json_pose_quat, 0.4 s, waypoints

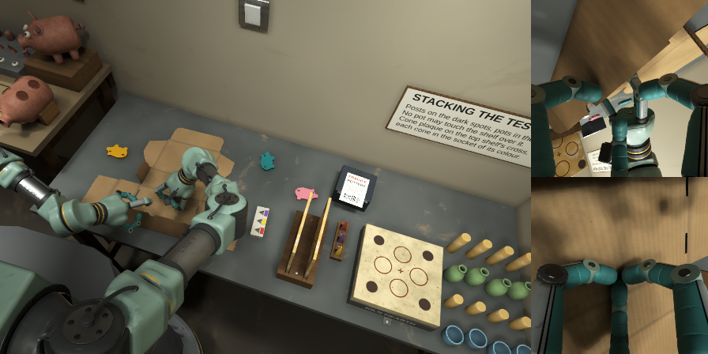R 513 -30 7, -18 46 -87, 65 72 25, 7, tips 0 -12 133, 10 6 133, -10 6 133. L 436 12 75, 64 -31 -70, 48 87 5, 43, tips 0 30 133, 25 -15 131, -26 -15 133. Base. Camera 34 -431 1034, 54 10 -84, 26 -96 6
{"right": {"position": [0.513, -0.030, 0.007], "rotation": [0.166, -0.319, -0.912, -0.195], "gripper": 0.007, "thumb": [0.000, -0.012, 0.133], "index": [0.010, 0.006, 0.133], "middle": [-0.010, 0.006, 0.133]}, "left": {"position": [0.436, 0.012, 0.075], "rotation": [0.378, 0.240, 0.891, -0.074], "gripper": 0.043, "thumb": [0.000, 0.030, 0.133], "index": [0.025, -0.015, 0.131], "middle": [-0.026, -0.015, 0.133]}, "base": [0.000, 0.000, 0.000]}

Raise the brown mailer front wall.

{"right": {"position": [0.509, -0.029, -0.007], "rotation": [0.170, -0.316, -0.912, -0.196], "gripper": 0.023, "thumb": [0.000, -0.021, 0.139], "index": [0.010, 0.006, 0.132], "middle": [-0.022, 0.012, 0.141]}, "left": {"position": [0.465, 0.012, 0.056], "rotation": [0.339, 0.242, 0.901, -0.121], "gripper": 0.040, "index": [0.020, -0.012, 0.131], "middle": [-0.026, -0.016, 0.133]}}
